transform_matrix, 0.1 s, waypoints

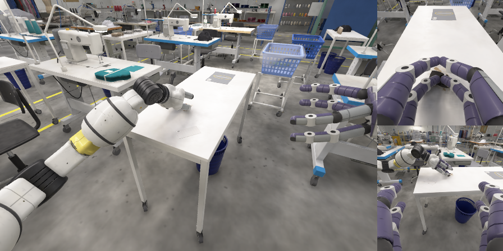R 695 -317 974, 44 85 -30, 89 -45 5, 202, tips 29 -117 235, 29 116 235, -29 116 235, -29 -116 235. L 1028 123 810, 79 -32 -52, -38 -93 0, 0, tips 29 8 235, 29 -10 236, -29 -11 236, -29 14 235. Camera 172 9 1265, 80 8 -59, 10 -99 0
right matrix: 0.096 0.891 0.443 0.695 0.284 -0.451 0.846 -0.317 0.954 0.045 -0.297 0.974; gripper: 0.202; thumb: 0.029 -0.117 0.235; index: 0.029 0.116 0.235; middle: -0.029 0.116 0.235; ring: -0.029 -0.116 0.235
left matrix: 0.484 -0.379 0.789 1.028 -0.201 -0.925 -0.321 0.123 0.852 -0.004 -0.524 0.810; gripper: 0.000; thumb: 0.029 0.008 0.235; index: 0.029 -0.010 0.236; middle: -0.029 -0.011 0.236; ring: -0.029 0.014 0.235

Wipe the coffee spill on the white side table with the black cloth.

right matrix: 0.096 0.892 0.442 0.695 0.286 -0.451 0.846 -0.317 0.953 0.045 -0.298 0.974
left matrix: 0.488 -0.382 0.784 1.068 -0.203 -0.924 -0.324 0.119 0.849 -0.001 -0.529 0.809; thumb: 0.029 -0.022 0.219; index: 0.029 0.035 0.210; middle: -0.029 0.032 0.211; ring: -0.029 -0.030 0.212
